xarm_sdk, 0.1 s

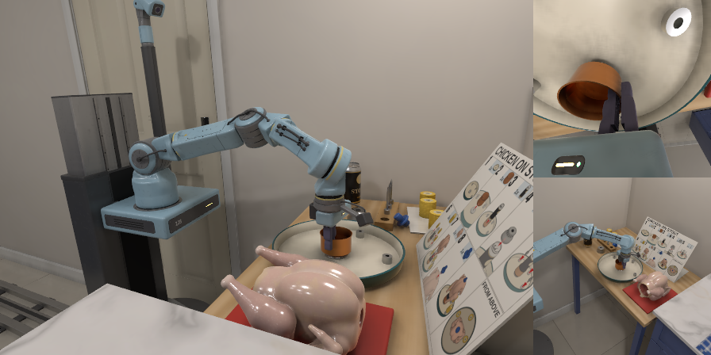R 722 -155 49, 0 0 -100, -20 -98 0, 4. Base. Camera 899 -835 401, -42 87 -26, 91 42 -5
arm.set_servo_cartesian([722.2, -154.6, 49.2, -179.9, 0.0, -11.4])
arm.set_gripper_position(49)
base.move(0.0, 0.0, 0.0)

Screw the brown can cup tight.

arm.set_servo_cartesian([721.4, -154.3, 49.2, -180.3, -0.3, -15.4])
arm.set_gripper_position(0)
